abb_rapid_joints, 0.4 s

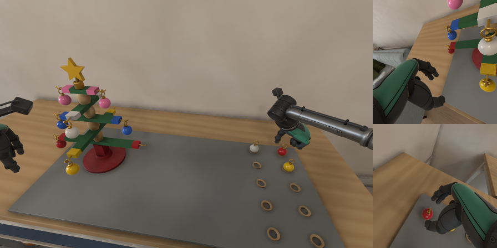R joints 83 56 -85 76 45 -91 134, 593 -478 87, 29 -7 -95, -25 -97 -1, 49, tips 15 15 125, 24 78 125, 7 78 125, -10 40 66, -22 39 59. L joints 70 76 -58 116 52 -81 66, 520 363 186, 0 1 -100, -88 -47 0, 48, tips 15 -15 124, 24 -78 125, 6 -78 125, -10 -40 66, -21 -39 60. Torso joints 221. Base. Head -9 28. Camera 158 -14 526, 80 -13 -59, -15 -99 2
T_ROB_R: MoveAbsJ [83.3,55.8,-85.3,76.3,44.8,-90.7,134.1], vmax, fine, tool0;
T_ROB_R: g_MoveTo 48.6;
T_ROB_R: Set_thumb [14.6,14.8,124.8];
T_ROB_R: Set_index [23.8,78.4,125.1];
T_ROB_R: Set_middle [6.5,78.3,125.3];
T_ROB_R: Set_ring [-9.8,40.4,66.0];
T_ROB_R: Set_little [-21.6,39.4,59.1];
T_ROB_L: MoveAbsJ [70.1,76.5,-58.1,115.6,52.1,-80.8,66.0], vmax, fine, tool0;
T_ROB_L: g_MoveTo 47.9;
T_ROB_L: Set_thumb [14.9,-15.3,124.5];
T_ROB_L: Set_index [23.8,-78.1,125.2];
T_ROB_L: Set_middle [5.9,-78.4,124.9];
T_ROB_L: Set_ring [-10.0,-40.0,65.8];
T_ROB_L: Set_little [-21.3,-39.0,59.7];
Set_torso [221.1];
Set_base [0.0,0.0,0.0];
Set_head [-8.6,27.5];

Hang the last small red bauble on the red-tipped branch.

T_ROB_R: MoveAbsJ [82.4,55.0,-85.5,74.0,44.4,-90.0,134.8], vmax, fine, tool0;
T_ROB_R: g_MoveTo 48.8;
T_ROB_R: Set_thumb [14.7,14.7,124.3];
T_ROB_R: Set_index [23.8,78.9,125.6];
T_ROB_R: Set_little [-21.3,38.9,58.9];
T_ROB_L: MoveAbsJ [70.0,76.4,-58.1,115.5,52.0,-80.7,66.0], vmax, fine, tool0;
T_ROB_L: Set_thumb [14.8,-14.8,124.5];
T_ROB_L: Set_little [-20.7,-39.1,59.0];
